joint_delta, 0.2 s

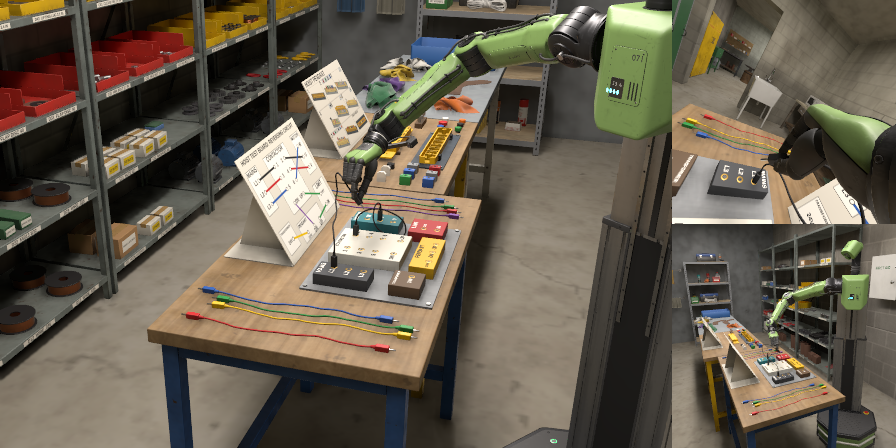R joints -35 74 77 35 67, 405 -498 997, 39 23 -89, 85 29 44, 2, tips 15 35 124, 16 59 125, 7 45 63, -10 43 56. Torso joints 851. Base. Camera 1457 907 1676, -53 -75 -40, -82 57 1

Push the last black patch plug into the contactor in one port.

R486509494514440498t501511497i502490497m500499501r500500500 B500500500
